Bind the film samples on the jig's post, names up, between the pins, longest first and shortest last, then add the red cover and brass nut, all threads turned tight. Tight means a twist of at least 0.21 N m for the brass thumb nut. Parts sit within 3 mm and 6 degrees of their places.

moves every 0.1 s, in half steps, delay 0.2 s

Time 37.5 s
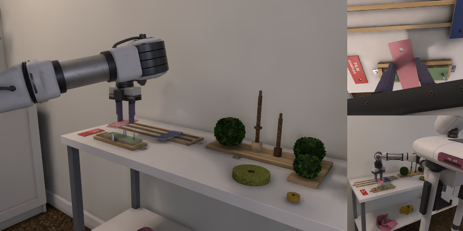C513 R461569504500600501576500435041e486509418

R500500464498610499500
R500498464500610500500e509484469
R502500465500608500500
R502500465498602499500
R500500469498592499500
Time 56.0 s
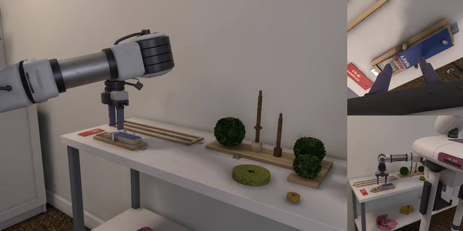C513 R452571495500600500571500430056e488509415

R469500527501390503500
R469500527502390501500
R468502529500390500500
R468502529500390500500
R468500529502390501500
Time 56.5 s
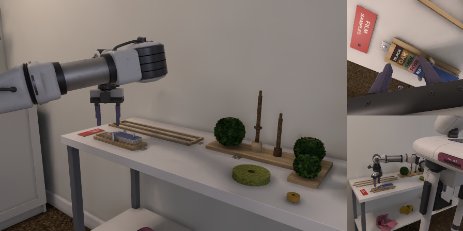C513 R444571503500600500597500523056e484513425

R469500527501390503500
R469500527499388502500
R468500529500388500500
R468500529502390501500
R468500529501390503500
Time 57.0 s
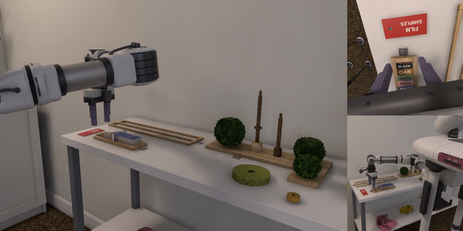C513 R435571510500600500532500595056e478515434

R469500527499392502500
R471500526500398500500
R475500523502408501500
R480500517502430501500
R487500512500456500500
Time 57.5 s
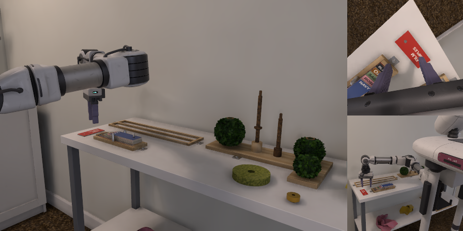C513 R427571518500600500440500580056e472517442

R493500505500480500500
hold
R500500500
hold
R500502500500500500497
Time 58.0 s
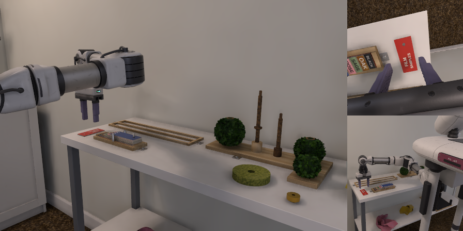C513 R425571520500600500420500561056e470517443

R499516502
R500532504e497522505
R500546504e497528505
R500548504e498526504
R499538502e498520504
R499524502
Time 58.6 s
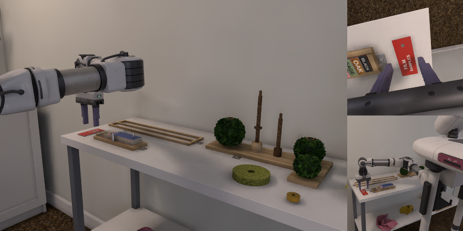C513 R425579520500600500420500560053e470522444

R500516500
R500508500500500500460
R500504500500500500460
R500502500500500500460
R500502500500500500460
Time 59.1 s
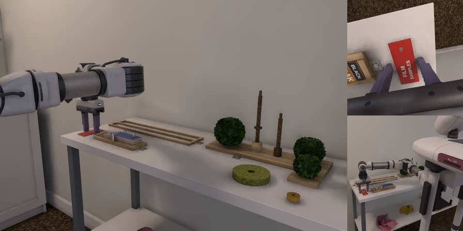C513 R425584521500600500420500560053e470524444

R503502499500500500490
R501502498500500500490
R500502500500500500490
hold
hold
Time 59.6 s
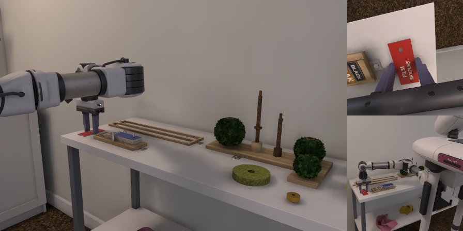C513 R425584521500600500420500560041e470525444

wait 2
R500484500500502500500
R504464497500510500500
R508442493500530500500
R515432488500554500500
R522446482500578500500
R527474478498598499500
R528492476498608499500
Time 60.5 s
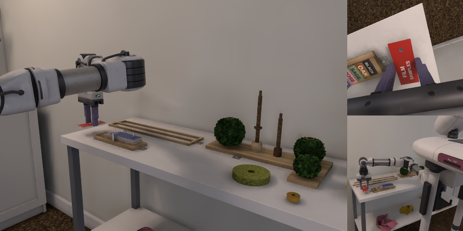C513 R427571519500600501441499581041e472517441

R529498474498610499500e522494473
R529498474501610498500e523496471
R529500474501610498500
R530502475498610499500
R530500475498610499500
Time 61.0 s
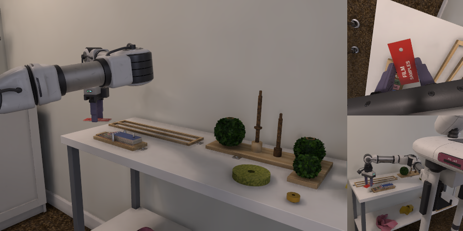C513 R434569512500600500534500594041e478515434

R529500474498610499500
R529500474501610498500
R529500474501610498500
R529498474498610499500
R529500474498610499500e515492470
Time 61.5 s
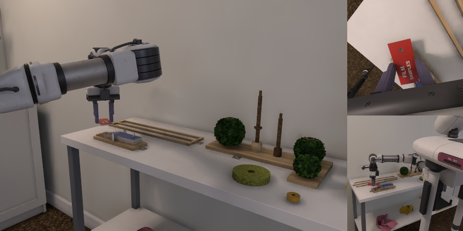C513 R442570505500600500598500521041e483511425

R529500474498610499500
R528500476501610498500
R528500476499610497500
R529500474498610499500
R530500475500610500500
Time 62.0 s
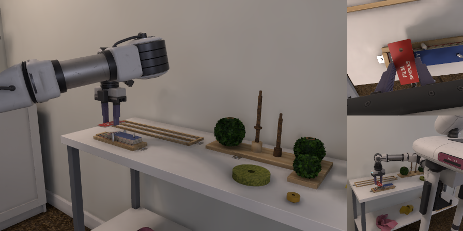C513 R450569498500600500570500429041e487508417

R530500475500610500500
R529500474498610499500e507482468
R526498475498604499500e506484470
R522500478498592499500
R519500485498568499500
